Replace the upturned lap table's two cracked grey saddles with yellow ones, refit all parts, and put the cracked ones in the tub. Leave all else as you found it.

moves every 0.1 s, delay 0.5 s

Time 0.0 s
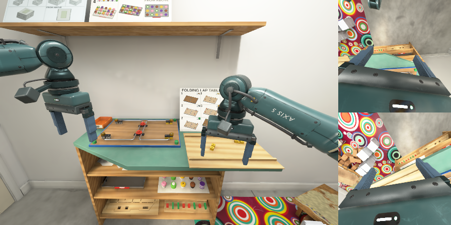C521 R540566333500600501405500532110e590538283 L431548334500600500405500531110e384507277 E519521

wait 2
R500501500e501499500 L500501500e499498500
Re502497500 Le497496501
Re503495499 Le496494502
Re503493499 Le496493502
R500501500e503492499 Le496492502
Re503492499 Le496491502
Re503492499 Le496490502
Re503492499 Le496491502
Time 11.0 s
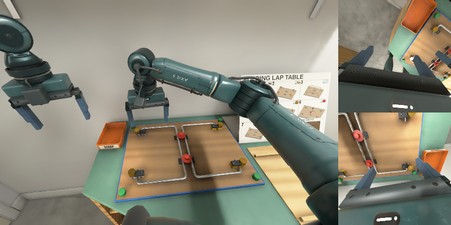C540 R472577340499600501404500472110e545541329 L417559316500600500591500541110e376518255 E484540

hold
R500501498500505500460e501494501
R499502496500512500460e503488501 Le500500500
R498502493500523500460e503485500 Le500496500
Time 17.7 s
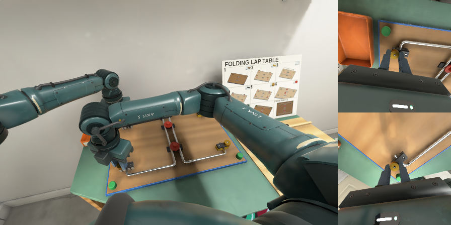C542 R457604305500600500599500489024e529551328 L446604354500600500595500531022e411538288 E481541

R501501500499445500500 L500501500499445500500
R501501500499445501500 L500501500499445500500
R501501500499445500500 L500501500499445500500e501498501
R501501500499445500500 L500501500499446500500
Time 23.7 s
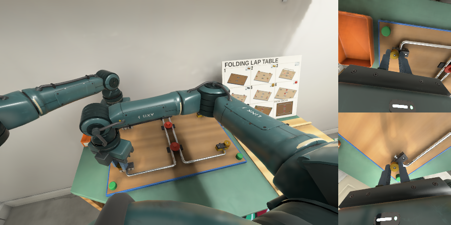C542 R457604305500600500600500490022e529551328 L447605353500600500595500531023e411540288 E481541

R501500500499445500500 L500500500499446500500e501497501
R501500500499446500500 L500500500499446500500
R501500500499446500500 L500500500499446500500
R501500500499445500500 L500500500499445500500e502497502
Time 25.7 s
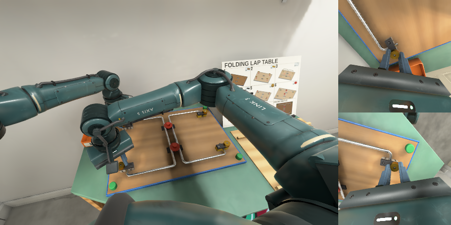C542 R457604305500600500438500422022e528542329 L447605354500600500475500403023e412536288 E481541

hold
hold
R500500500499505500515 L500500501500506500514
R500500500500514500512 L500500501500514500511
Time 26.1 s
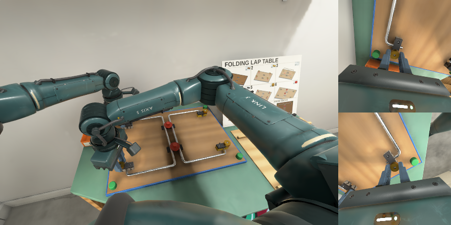C542 R457604305501600500493500400022e528541328 L447604354500600500535500406023e412534288 E481541

R500500500500531500500 L500500500500531500500
R500500500500546500500 L500500499500547500500e499500499
R500500500500554500500 L500500499500553500500
R500501500501555500500 L500500500500554500500
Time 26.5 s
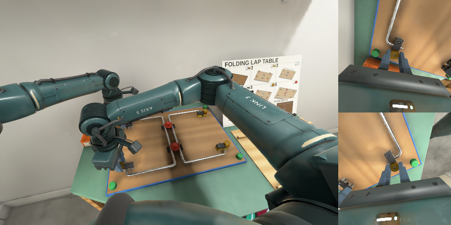C542 R457604305501600500491500400026e528541328 L446604354500600500532500405028e412535288 E481541

R500501500501555500500 L499501500500555500500
R500500500500554500500 L499501500501554499500e500500500
R500500500500555500500 L500500500501555500500
R500500500500554499500 L500499500501555500500
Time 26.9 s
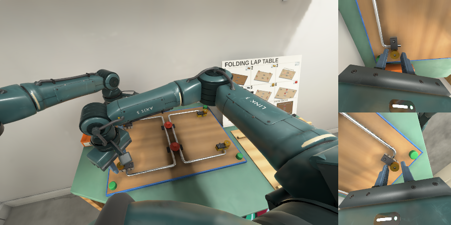C542 R457604305500600500435500424034e528542328 L447604353500600500472500404034e412535288 E481541

R500500500500554499500 L500500500500555500500
R500500500501554500500 L500500501500554500500e501501501
R500500500501555500500 L501500500500555500500
R500500500501554500500 L500500500501554500500
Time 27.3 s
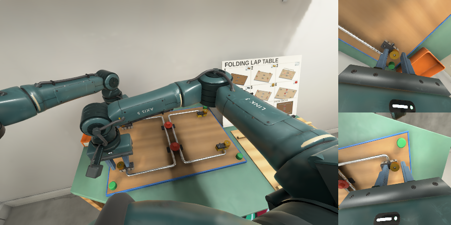C542 R457604305500600500400500497034e529543328 L446605354500600501410500456034e412536288 E481541

R500500500501554499500 L500501500501554500500e500501501
R500500500500554499500 L500500500500554500500
R500500500500555500500 L500499500500554500500
R500500500501555500500 L500500500501554500500e500501501
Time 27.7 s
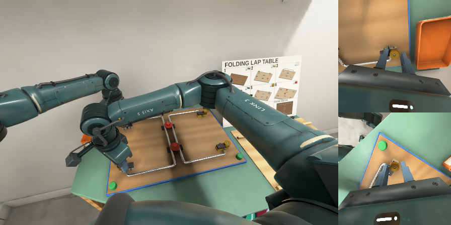C542 R457605305500600500430500572034e529544328 L446605354500600500407500537034e412538288 E481541

R500500500501553500500 L500500500501554500500
R500500500501554500500 L500500500501555500500
R500500500501555499500 L500500500501555500500e500500501
R500500500500555499500 L500500500501554500500
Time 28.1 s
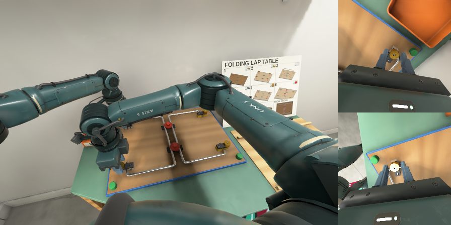C542 R457605305500600499506501600034e529546328 L446605354500600500465500594034e411539288 E481541

R500500500500555500500 L500500500500555500500
R500500500501555500500 L500501500500555500500e500500499
R500500500501554499500 L501500500501555500500
R500500500500552500500 L500499500501552500500
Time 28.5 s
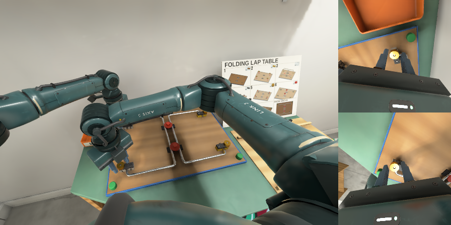C542 R457604305500600500577500564034e529547328 L446605354500600500544500590034e411539288 E481541

R500500500500543500500 L499500500500542500500
R500500500500529500466 L500501500500529500466
hold
R500500500500497500500 L500500500500497500500
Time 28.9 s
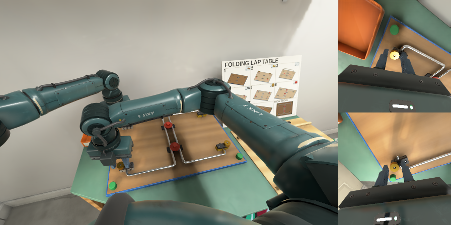C542 R457604305500600500599500487034e529550328 L447605354500600500596500528034e411539288 E481541

R500500500500479500500 L500499500500478500500e499496499
R500500500500463500500 L500499500500463500500
R500500500500453500500 L500499500500454500500
R500500500500448500500 L500499500499448500500e501498501
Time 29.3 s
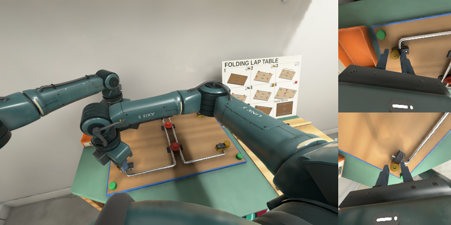C542 R457604305500600500583500444024e529551328 L447605354500600500599500483025e411541288 E481541

R500500500499447500500 L500499500499446500500
R500500500499445500500 L500499500499445500500
R500500500499445500500 L500499500499446500500e500497499
R500500500499445501500 L500499500499445500500
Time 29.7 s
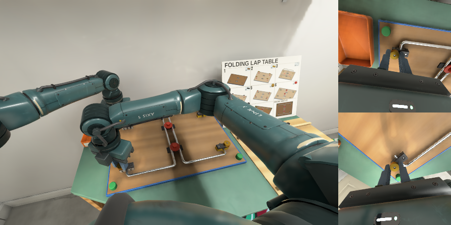C542 R457605305500600500600500491023e529550328 L447605354500600500595500532024e411540287 E481541

R500500500499445501500 L500499500499445500500
R500500500499445501500 L500499500499445500500e501496501
R500500500499446501500 L500499500499445500500
R500500500499446501500 L500499501499445500500
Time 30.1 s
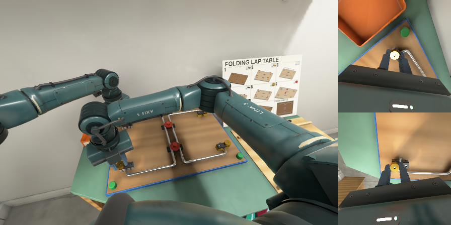C542 R457604305501600500575499566023e529547328 L446605353500600500542500591024e411539287 E481541

R500500500499446500500 L500499501499446500500
R501500500499445500500 L500499501499445500500e502497501
R500500500498445500500 L500499501499445500500
R500500500499445500500 L500499501499445499500
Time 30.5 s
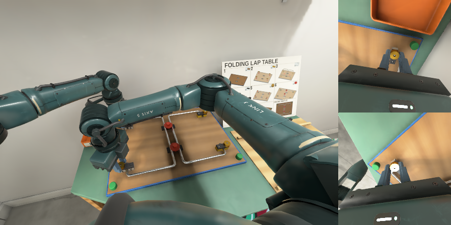C542 R457604305500600501501499600023e529546328 L446605353500600501460499592024e411538288 E481541

R500500500499445500500 L500499501500446499500e500497501
R500500500499446500500 L500499501500446500500
R500500500499446500500 L500499501500445500500
R500500500500445500500e499498500 L500499501500445500500e501497500
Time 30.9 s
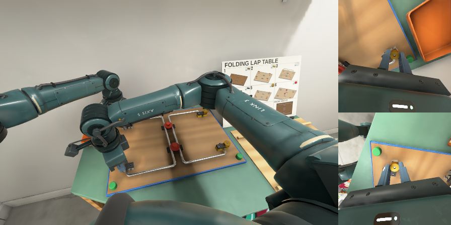C542 R457604305500600500427500569023e529544328 L446605353499600500406499533024e411538288 E481541

R500500500500445500500 L500499501500445500500
R500500500499446500500 L500499501500446500500
R500500500499445500500 L499499501499445500500e501495499
R500500500499447501500 L499499501499446500500
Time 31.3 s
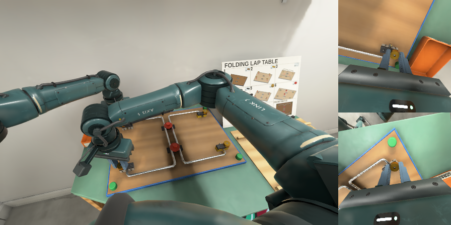C542 R457605305500600500400500493023e529543328 L447605353500600500412500453024e412538288 E481541

R500500500499450501500 L499499501500450500500
R500500500499458500500 L499500501500458500500
R500500500499475500500 L499500500500475500500
hold
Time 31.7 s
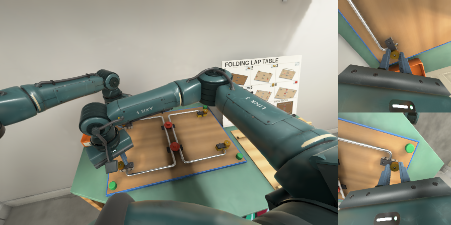C542 R457604305501600500438500422023e528542328 L447605353500600500475500403024e412536288 E481541

hold
hold
R500500500500505500515 L499500500500505500514
R500500500500514500511 L499500500500514500510e502498502
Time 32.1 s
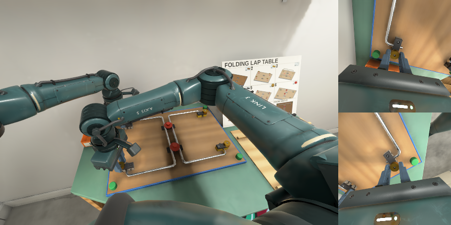C542 R457604305500600500493500400023e528541328 L447605353500600500534500406024e412536288 E481541

R500500500500531500500 L500500500500531500500
R500500500500546500500 L501499500500546500500
R500500500500552500500 L500500500500552500500e500500499
R500500500500555500500 L500501500501555500500
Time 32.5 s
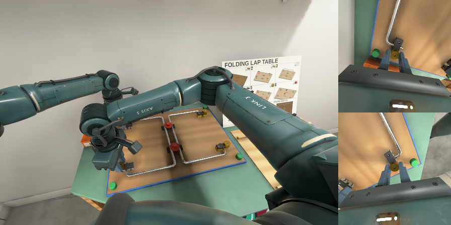C542 R457604305500600501491501400026e528541328 L446605353500600500533500405024e412536288 E481541

R501500500500555499500 L501500500501555500500
R501501500500555499500 L500500500500555500500
R500500500501554500500 L500500500500554500500e500501501
R500500500501554500500 L500500500501554500500
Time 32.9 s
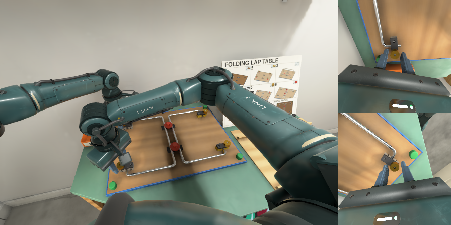C542 R457604305500600500435500424034e528542328 L446605353500600500472500404034e412536288 E481541

R500500499500554500500 L500500500501555500500
R499500500500554500500 L500501500500554500500e500501500
R500500501501554500500 L500500500500554500500
R500500500501555499500 L500499500501555500500
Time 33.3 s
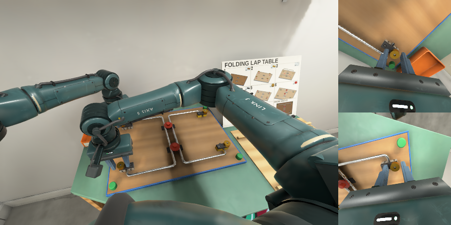C542 R457605305500600500400500497034e529543328 L446605353500600500410500456034e412537288 E481541

R500500500500554499500 L500500500501554500500
R500500500500554500500 L500500500500554500500e501499501
R500500500501555500500 L500500500500554501500
R500500499501555499500 L501499500501555500500
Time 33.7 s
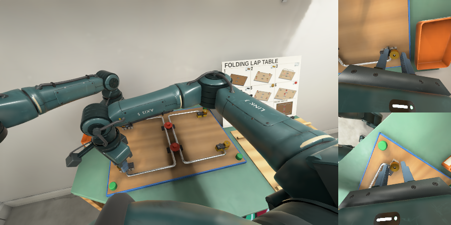C542 R457604305500600500430500571034e529544328 L446605354500600500407500537034e411538288 E481541

R500500500501554499500 L500500500501555500500e500501501
R500500500501555500500 L500500500501555500500
R500500500501554500500 L500500500500554500500
R500500500500554500500 L500501500500554500500e500500499
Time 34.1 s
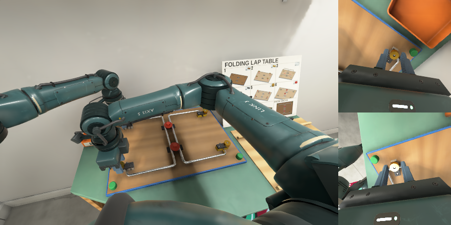C542 R457604305500600500506500600034e529545328 L446604354500600500464500593034e411538288 E481541

R500500500500555500500 L500500500501555500500
R500500500501555499500 L500500500501554500500
R500500500501554499500 L500501500500553500500
R500500500500552500500 L500500500500552500500e501500501
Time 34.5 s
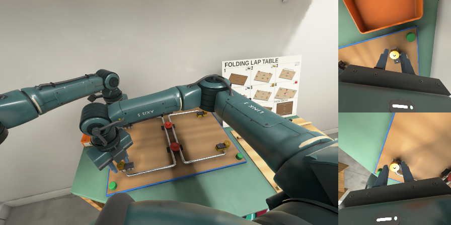C542 R457604305500600500577500564034e529547328 L446604353500600500544500590034e411539288 E481541

R500500500500542500500 L500500500500543500500
R500500500500529500466 L500499500501529500467
hold
R500500500500497500500 L500500500500497500500
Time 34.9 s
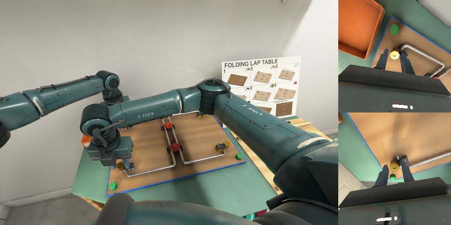C542 R457605305500600500599500486034e529550328 L446605354500600500596500528034e411541288 E481541

R500500500500478500500 L500500500499479500500
R500500500500463500500 L500500500499463500500e501497500
R500500500500453500500 L500500501500453500500
R500500500500448500500 L500500501500448500500
